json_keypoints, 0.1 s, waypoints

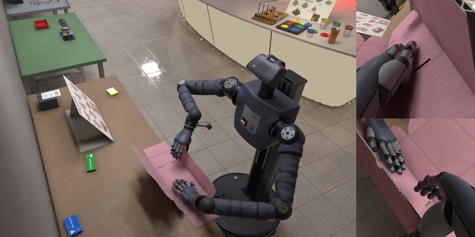R 449 -109 855, 23 15 -96, 82 51 27, 83, tips 15 -2 124, 21 96 125, 4 96 125, -13 97 122, -28 97 106. L 534 96 758, 9 -31 -95, -1 95 -31, 29, tips 56 -103 74, 27 -143 97, 5 -153 102, -18 -145 97, -39 -121 88. Base. Camera 1040 853 2045, -38 -67 -64, -88 48 3
{"right": {"points": [421.8, -126.8, 970.9, 407.3, -135.1, 841.4, 491.5, -83.0, 869.6], "thumb": [14.9, -2.3, 124.3], "index": [21.3, 95.5, 125.1], "middle": [4.4, 95.8, 125.0], "ring": [-12.5, 96.8, 121.6], "little": [-28.1, 97.1, 106.1]}, "left": {"points": [523.7, 133.3, 871.8, 534.3, 119.6, 750.5, 534.7, 72.6, 766.0], "thumb": [56.0, -103.5, 74.1], "index": [26.9, -142.7, 97.0], "middle": [4.6, -153.2, 102.2], "ring": [-17.9, -145.2, 97.0], "little": [-39.4, -120.6, 88.3]}, "base": [0.0, 0.0, 0.000]}

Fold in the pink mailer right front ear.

{"right": {"points": [449.6, -164.6, 959.6, 423.0, -175.0, 832.2, 516.6, -136.6, 851.1], "thumb": [14.2, -2.2, 124.3], "index": [21.2, 95.7, 125.1], "middle": [4.4, 96.0, 125.0], "ring": [-12.6, 96.6, 121.6], "little": [-28.0, 97.1, 106.4]}, "left": {"points": [523.5, 132.7, 865.3, 532.8, 116.0, 745.5, 532.8, 82.1, 755.5], "thumb": [56.0, -103.5, 74.0], "index": [27.9, -134.0, 105.7], "middle": [8.7, -145.7, 109.7], "ring": [-17.2, -144.7, 97.9], "little": [-40.0, -122.9, 85.1]}, "base": [0.0, 0.0, -0.001]}
